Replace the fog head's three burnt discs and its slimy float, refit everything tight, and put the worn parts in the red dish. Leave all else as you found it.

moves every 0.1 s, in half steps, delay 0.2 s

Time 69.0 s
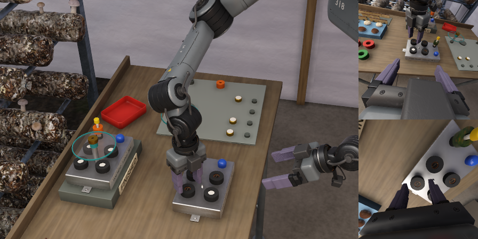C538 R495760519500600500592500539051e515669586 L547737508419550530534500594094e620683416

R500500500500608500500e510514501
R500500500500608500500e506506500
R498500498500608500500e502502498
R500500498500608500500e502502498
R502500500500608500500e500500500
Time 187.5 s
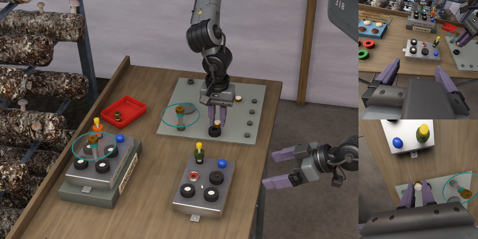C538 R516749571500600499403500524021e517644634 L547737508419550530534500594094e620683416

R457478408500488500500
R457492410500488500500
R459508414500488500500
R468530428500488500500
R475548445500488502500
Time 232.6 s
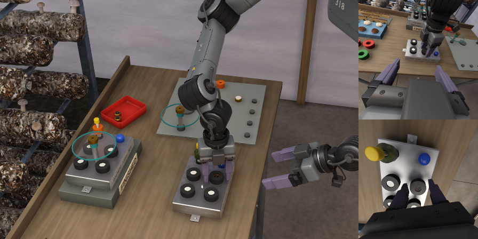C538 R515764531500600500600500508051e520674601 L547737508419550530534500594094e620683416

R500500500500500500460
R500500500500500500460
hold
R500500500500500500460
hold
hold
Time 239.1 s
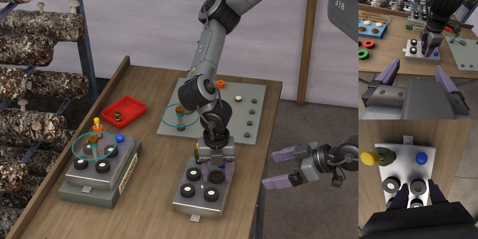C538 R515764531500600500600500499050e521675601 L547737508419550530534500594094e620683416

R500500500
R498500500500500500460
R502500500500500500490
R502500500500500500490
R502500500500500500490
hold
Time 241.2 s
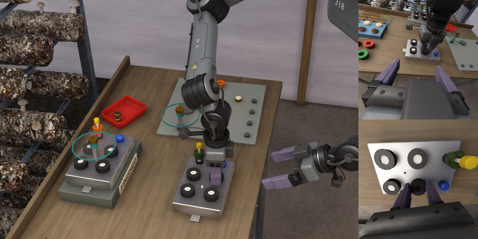C538 R515764531500600500490500599038e511662597 L547737508419550530534500594094e620683416

R502500500500390500500
R502500500500392500500
R502502502500392500500
R502502502500392500500
R502502502500392500500
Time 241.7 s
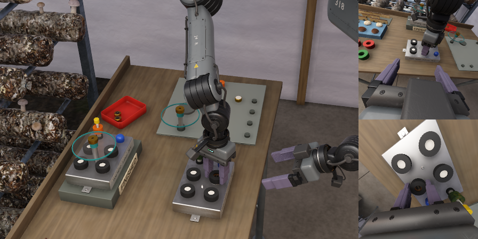C538 R515764530500600499409500542038e507655593 L547737508419550530534500594094e620683416

R502502502500390500500e484466473
R502502502500390500500
R502502502500392500500
R502502502500392500500
R502502500500390500500
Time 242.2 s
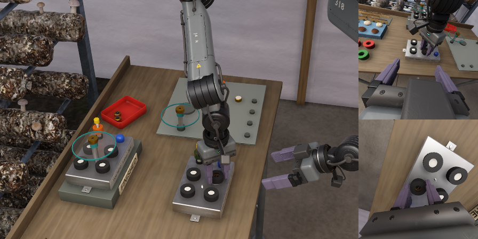C538 R515764531500600500417500444038e503646586 L547737508419550530534500594094e620683416

R500502500500400500512
R500502500500438500500
R500502500500478500500
hold
hold
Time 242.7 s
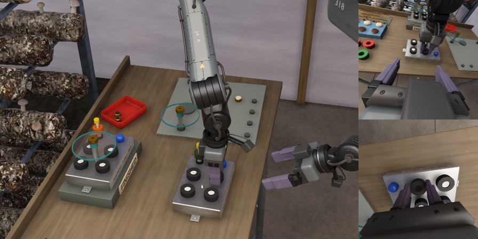C538 R515764531501600500483500402038e502640580 L547737508419550530534500594094e620683416

hold
R500500498498508500500
R500500500500546500500
R500500500500588500500
R500500500500606500500
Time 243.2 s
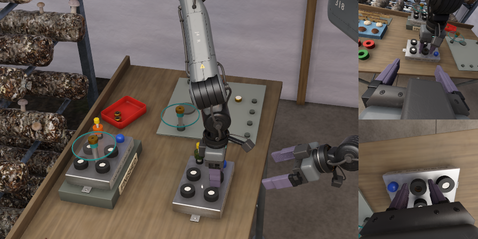C538 R515764531501600500476500403050e502642582 L547737508419550530534500594094e620683416

R500500500500608500500
R500500500500608500500
R500500500500610500500
R500500500500610502500
R498500500500608500500
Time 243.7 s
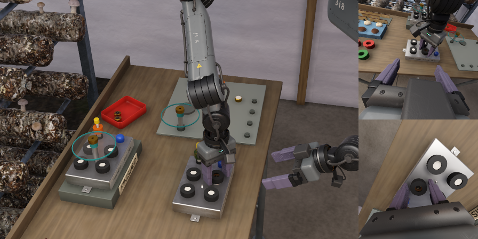C538 R515764531501600500405500467050e505651590 L547737508419550530534500594094e620683416

R500500500500608500500
R498500500500608500500e513524513
R500500500500608500500
R500500500500608500500
R500502500500610500500
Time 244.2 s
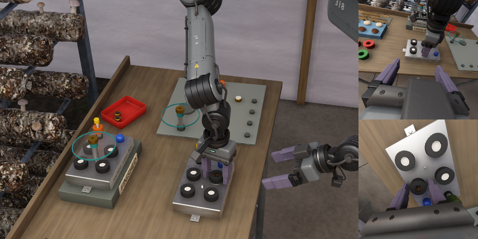C538 R515764531500600499424500565050e509658595 L547737508419550530534500594094e620683416

R500502500500610500500
R500500500500608500500
R500500500500608500500
R500500500500610500500
R500500500502608500500e516520503
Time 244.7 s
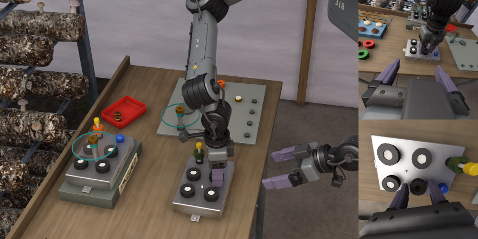C538 R515764531500600500517500599050e514666599 L547737508419550530534500594094e620683416

R500500500500608500500
R500500498500608500500
R502502502500608500500
R502500498500602500500
R500500500500564500500
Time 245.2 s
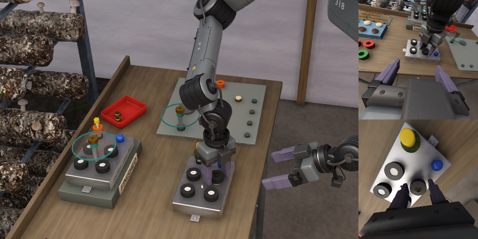C538 R515764531500600500593500536050e520673601 L547737508419550530534500594094e620683416

R498500500500522500500
R500500500
R500500500500500500460
R500500500500500500460
R500500500500498500460
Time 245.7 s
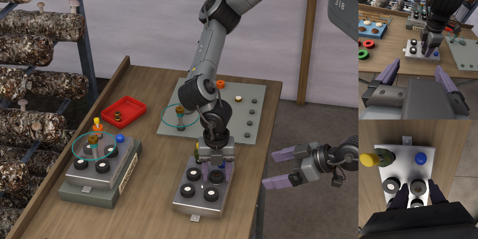C538 R515764531500600500600500497050e521675601 L547737508419550530534500594094e620683416

hold
R500500500500500500500
R500500500500500500460
hold
hold
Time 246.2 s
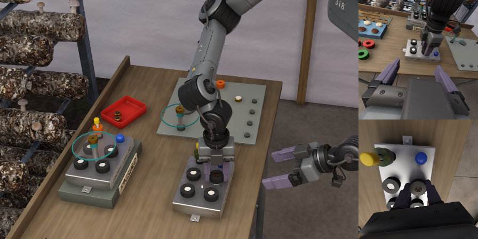C538 R515764531500600500600500498038e521675601 L547737508419550530534500594094e620683416

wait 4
R502500500500456500500
R502500500500412500500
R502500500500396500500e476474493
R502500500500396500500
R502500500500396500500
R502500500500396500500
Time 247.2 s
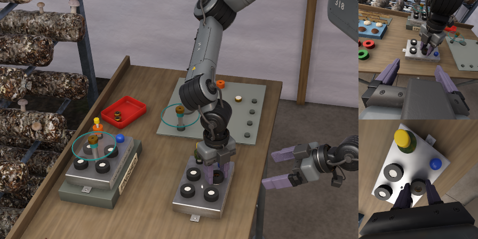C538 R515764531500600500576500565038e517670600 L547737508419550530534500594094e620683416

R502500500500394500500
R502500500500394500500
R502500500500396500500
R502500500500396500500e481470487
R502500500500394500500
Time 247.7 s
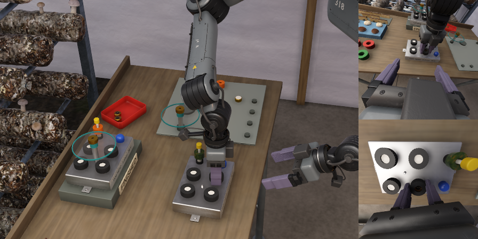C538 R515764531500600500487500599038e512664598 L547737508419550530534500594094e620683416

R502500500500394500500
R502500500500396500500
R502500500500396500500
R502500502500394500500
R502500502500394500500
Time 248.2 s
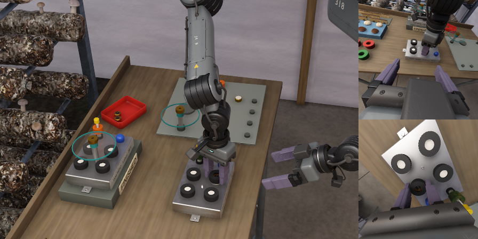C538 R515764531500600500410500543038e508656594 L547737508419550530534500594094e620683416

R502500502500396500500
R502500502500396500500e485468475
R502500502500394500500
R502502502500394500500
R502502500500396500500
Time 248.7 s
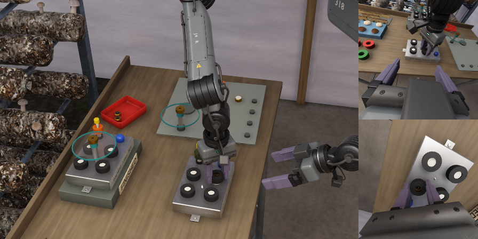C538 R515764531500600500415500448038e504648588 L547737508419550530534500594094e620683416

R500502500500404500500
R500502502500440500500
R500502500500478500500
hold
hold
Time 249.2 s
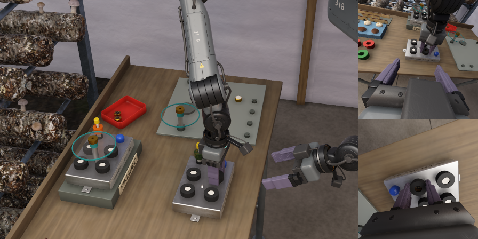C538 R515764531500600500466500406038e502642582 L547737508419550530534500594094e620683416

R500488500500488500500
R502474504500480500500
R506466528500500500500
R509466554500524500500
R515478581500536500500
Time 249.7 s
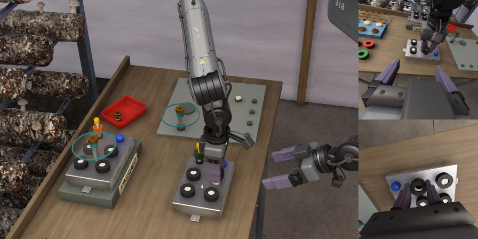C538 R516760533500600500472500404038e501638585 L547737508419550530534500594094e620683416

R520490599500538500500
R522500607500536500500e523508619
R522506609500536500500e533510622
R522512607500536500500e545512620
R522514605500536500500e555510619
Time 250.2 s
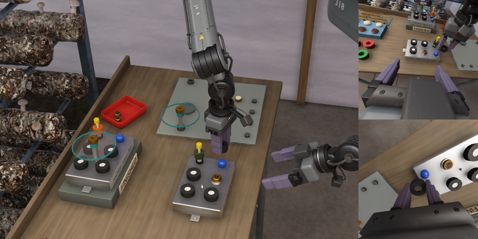C538 R521757560500600500442500419038e505637614 L547737508419550530534500594094e620683416

R522520605500536500500e560506609
R520530601500536500500e566510596
R515542581500536500500e554516565
R511552555500534500500e534520532
R505548526500520500500e512520505
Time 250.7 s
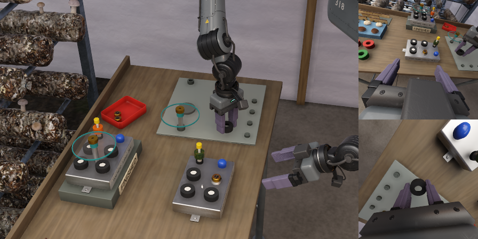C538 R526764587500600500417500444038e521641640 L547737508419550530534500594094e620683416

R502536508
R500524500
R500514500
R500506500
hold
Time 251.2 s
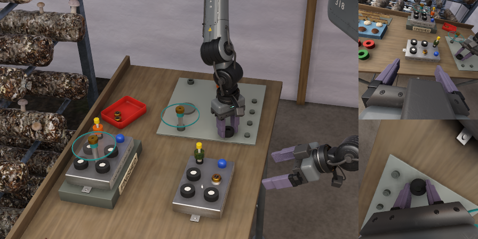C538 R527773590500600500413500451038e522645640 L547737508419550530534500594094e620683416

hold
R498502500500500500514
hold
hold
hold
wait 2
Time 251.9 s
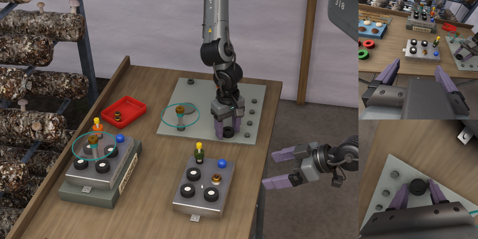C538 R527774590500600500413500451052e522645639 L547737508419550530534500594094e620683416

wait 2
R500492498
R500486498
R500480500
R500472498500502500486
R497456488500504500500
R494444472500506500500
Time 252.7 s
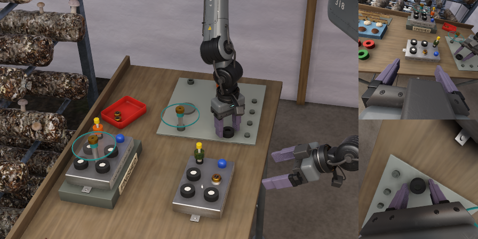C538 R527770590500600500413500451052e522643641 L547737508419550530534500594094e620683416

R489444447500508500500
R486454423500508500500
R483468409500508500500
R480478405500508500500e447508419
R480484405502508500500e451512411
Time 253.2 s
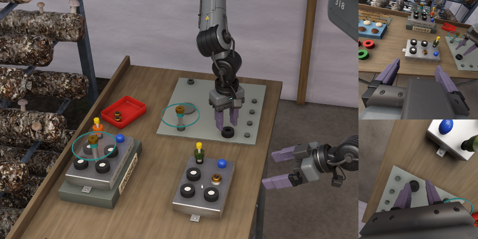C538 R524757576500600499410499457038e516641634 L547737508419550530534500594094e620683416

R480488405502508500500e461516412
R482494403500508500500e469516412
R480498405500506500500e473514409
R480506405500506500500e481518409
R481514407500508500500e489520412
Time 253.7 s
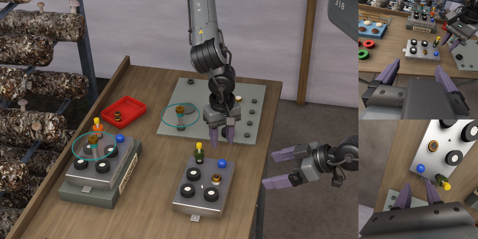C538 R519753550500600500407500464038e506645609 L547737508419550530534500594094e620683416

R486528429500508500500
R491540452498508500500
R497538480
R500530496
R498520500
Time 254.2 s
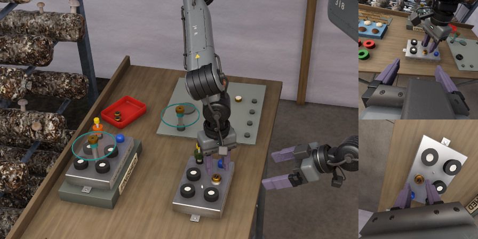C538 R515760531500600500404500471038e505651593 L547737508419550530534500594094e620683416

R500512500500500500500
R500506500
hold
hold
R500500500500500500462
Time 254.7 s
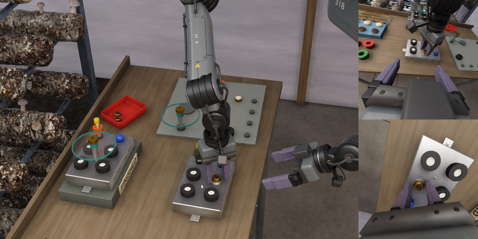C538 R515764531500600500404500471038e506653592 L547737508419550530534500594094e620683416

hold
hold
hold
hold
hold
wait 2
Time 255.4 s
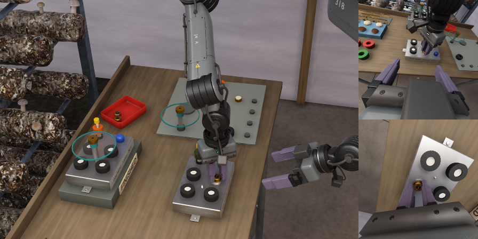C538 R515764531500600500404500471021e506653592 L547737508419550530534500594094e620683416

R500496500
R496488502500502500500
R481468513500510502500
R457454526500520502500
R434456542502524504500
R419468551502524504500
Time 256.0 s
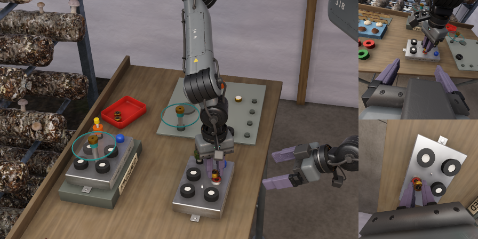C538 R511758533499600499402499478021e505649596 L547737508419550530534500594094e620683416

R413478557500524504500
R412486563500526504500
R412490565500526504500
R416494567498524504500
R420498573498524504500
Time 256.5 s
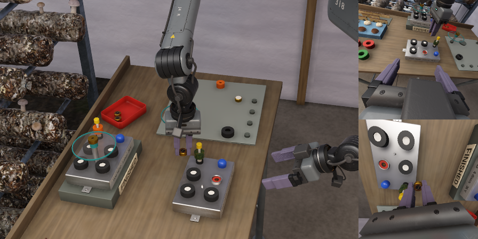C538 R487752549495600501400495502021e505643609 L547737508419550530534500594094e620683416

R424500578500524504500
R429500582500524504500
R433500586500524506500
R441504592498526506500
R447506593498526504500
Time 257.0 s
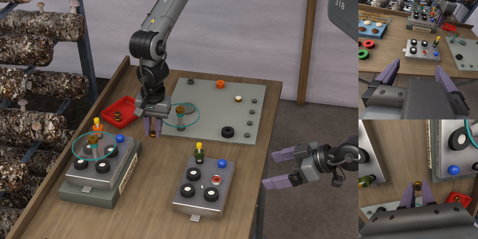C538 R466752571492600502404492525021e508640619 L547737508419550530534500594094e620683416

R452506597498524504500
R456504597498524504500
R460508600498524506500
R466512602498524506500
R470516602498524504500
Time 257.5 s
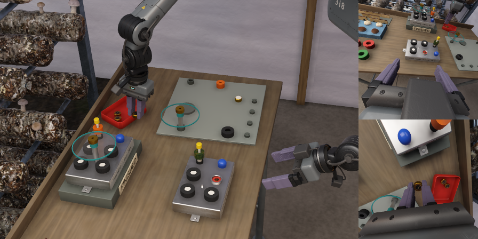C538 R453754598488599502413489547021e512640628 L547737508419550530534500594094e620683416

R472520598498524504500
R477532583498524506500
R484540563498522506500
R492532533498514504500
R496518508
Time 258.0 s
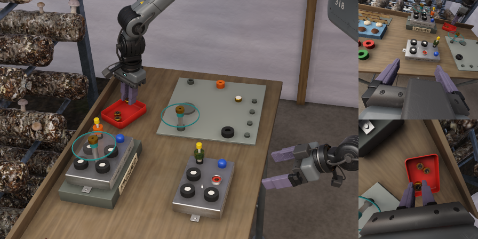C538 R446761622485599503426486566021e515646629 L547737508419550530534500594094e620683416

R498510500
R500506500
hold
hold
hold
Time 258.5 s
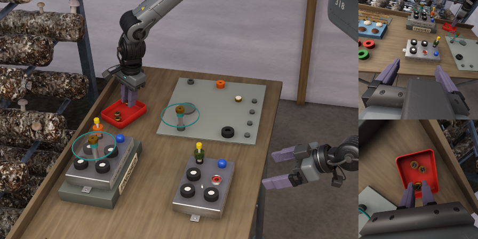C538 R446764623484599503428486568021e515648628 L547737508419550530534500594094e620683416

R500512500
R498526500
R500536500
R500536500
R500528500
R500516500
